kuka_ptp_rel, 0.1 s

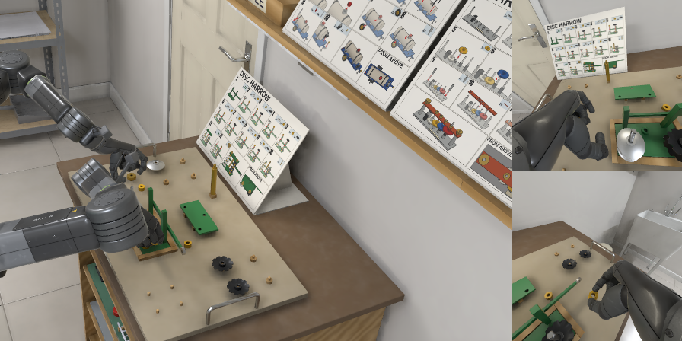R joints 121 29 -113 123 -112 98 -11, 477 -141 128, 40 15 -91, 37 -93 0, 6, tips 15 31 124, 16 60 126, 7 45 63, -10 42 56, -22 42 51. L joints 107 48 -100 124 52 -70 114, 505 113 124, 15 -39 -91, -94 -35 0, 25, tips 16 -20 107, 16 -76 108, 6 -44 73, -10 -40 66, -21 -39 59. Torso joints 213. Base. Camera 64 -1255 1157, 43 71 -56, 88 -46 9

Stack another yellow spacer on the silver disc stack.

R: PTP_REL {A1 1.02, A2 -0.15, A3 1.21, A4 -0.05, A5 0.20, A6 -1.25, A7 -3.40}
R: GRIP(0.0)
L: PTP_REL {A1 -0.31, A2 2.17, A3 -0.23, A4 -1.87, A5 2.41, A6 4.76, A7 -7.12}
L: GRIP(21.3)
L: SET_thumb({thumb_x 0.5, thumb_y -1.9, thumb_z 0.2})
L: SET_index({index_x 1.1, index_y 1.3, index_z 0.7})
